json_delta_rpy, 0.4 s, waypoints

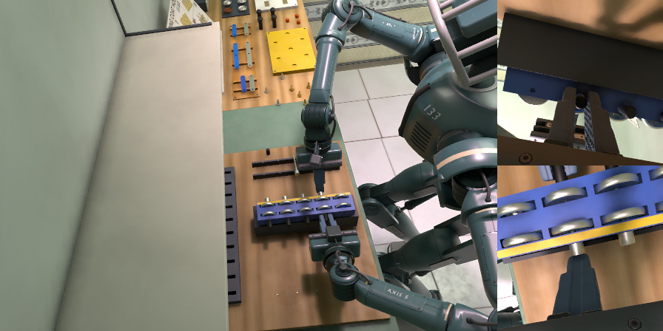R 373 138 89, -6 34 -94, 99 17 0, 0. L 356 236 85, 16 -92 -35, 99 17 0, 11. Base. Camera 397 777 969, 15 -62 -77, -99 -11 -11

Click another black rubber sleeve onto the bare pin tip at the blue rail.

{"right": {"position": {"x": 0.3, "y": -0.6, "z": -0.5}, "rotation": {"roll": 0.4, "pitch": 0.1, "yaw": 0.0}}, "left": {"position": {"x": -0.2, "y": 2.0, "z": 0.1}, "rotation": {"roll": -0.3, "pitch": 0.1, "yaw": -0.3}, "grip": 0.01}}
